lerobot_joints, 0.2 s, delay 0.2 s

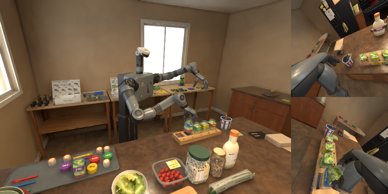R joints 44 34 -51 113 34 -77 44, 558 12 160, -2 1 -100, 89 46 -1, 41, tips 17 14 124, 26 72 125, 6 72 125, -14 43 56. L joints 4 86 19 123 79 -80 34, 514 382 359, 1 -1 -100, -100 0 -1, 96, tips 17 13 122, 29 -106 123, 6 -107 125, -18 -107 121. Torso joints 781. Base. Camera 856 -1037 701, -55 77 -32, 81 58 1
{"right_j1.pos": 44.2, "right_j2.pos": 34.3, "right_j3.pos": -51.0, "right_j4.pos": 112.6, "right_j5.pos": 34.0, "right_j6.pos": -77.4, "right_j7.pos": 43.8, "right_grip.pos": 43, "right_thumb_x.pos": 16.8, "right_thumb_y.pos": 14.4, "right_thumb_z.pos": 123.7, "right_index_x.pos": 25.8, "right_index_y.pos": 72.4, "right_index_z.pos": 124.8, "right_middle_x.pos": 5.6, "right_middle_y.pos": 71.5, "right_middle_z.pos": 124.7, "right_ring_x.pos": -13.6, "right_ring_y.pos": 42.9, "right_ring_z.pos": 56.2, "left_j1.pos": 4.2, "left_j2.pos": 86.2, "left_j3.pos": 18.5, "left_j4.pos": 123.4, "left_j5.pos": 78.8, "left_j6.pos": -79.6, "left_j7.pos": 34.0, "left_grip.pos": 100, "left_thumb_x.pos": 16.9, "left_thumb_y.pos": 12.7, "left_thumb_z.pos": 122.0, "left_index_x.pos": 29.1, "left_index_y.pos": -106.0, "left_index_z.pos": 123.5, "left_middle_x.pos": 5.6, "left_middle_y.pos": -106.9, "left_middle_z.pos": 124.6, "left_ring_x.pos": -18.0, "left_ring_y.pos": -107.0, "left_ring_z.pos": 121.0, "t1.pos": 780.9, "forward.pos": 0.0, "left.pos": 0.0, "turn_left.pos": 0.0}

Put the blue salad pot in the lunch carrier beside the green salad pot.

{"right_j1.pos": 43.6, "right_j2.pos": 32.9, "right_j3.pos": -53.4, "right_j4.pos": 110.0, "right_j5.pos": 31.9, "right_j6.pos": -76.1, "right_j7.pos": 43.9, "right_grip.pos": 27, "right_thumb_x.pos": 17.6, "right_thumb_y.pos": 31.6, "right_thumb_z.pos": 120.8, "right_index_x.pos": 24.9, "right_index_y.pos": 62.9, "right_index_z.pos": 122.8, "right_middle_x.pos": 5.6, "right_middle_y.pos": 63.8, "right_middle_z.pos": 121.7, "right_ring_x.pos": -13.5, "right_ring_y.pos": 42.9, "right_ring_z.pos": 56.1, "left_j1.pos": 4.2, "left_j2.pos": 86.2, "left_j3.pos": 18.6, "left_j4.pos": 123.5, "left_j5.pos": 78.8, "left_j6.pos": -79.6, "left_j7.pos": 34.0, "left_grip.pos": 100, "left_thumb_x.pos": 16.9, "left_thumb_y.pos": 12.7, "left_thumb_z.pos": 122.0, "left_index_x.pos": 29.1, "left_index_y.pos": -106.0, "left_index_z.pos": 123.5, "left_middle_x.pos": 5.6, "left_middle_y.pos": -106.9, "left_middle_z.pos": 124.6, "left_ring_x.pos": -18.0, "left_ring_y.pos": -107.0, "left_ring_z.pos": 121.0, "t1.pos": 780.9, "forward.pos": 0.0, "left.pos": 0.0, "turn_left.pos": 0.0}
